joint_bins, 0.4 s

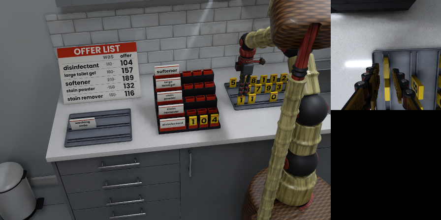R joints 15 7 24 90 0 58 -85, 570 -142 102, 1 0 -100, 94 -35 1, 26. Torso joints 150. Base. Camera -540 814 1142, 70 -33 -63, -45 -89 -3

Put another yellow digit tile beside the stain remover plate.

128 130 130 128 128 124 130 50 128 128 128 128
